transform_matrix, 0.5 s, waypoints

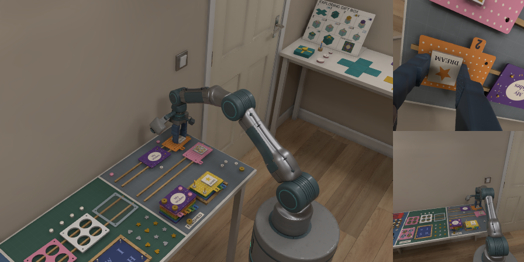R 644 -320 825, 3 8 -100, 30 95 8, 49. Base. Camera 90 1227 2148, 22 -76 -61, -95 -31 4
matrix: -0.954 0.297 0.033 0.644 0.298 0.951 0.079 -0.320 -0.008 0.085 -0.996 0.825; gripper: 0.049
base: 0.000 0.000 0.000

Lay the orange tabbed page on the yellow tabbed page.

matrix: -0.957 0.287 0.030 0.624 0.289 0.954 0.086 -0.301 -0.004 0.091 -0.996 0.854; gripper: 0.046
base: 0.000 -0.001 0.000
